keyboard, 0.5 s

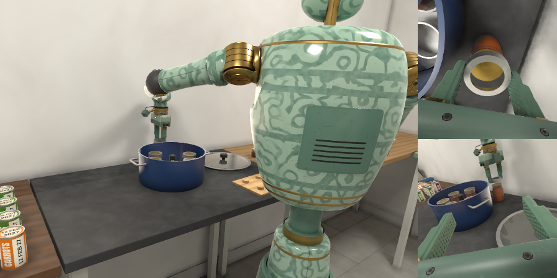R 253 285 1296, -100 1 5, 5 0 100, 90. L -206 359 1343, 0 100 0, -56 0 83, 57. Base. Camera 479, 1 25 97, 100 -6 0

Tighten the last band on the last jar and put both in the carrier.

L> f19 l1 x9
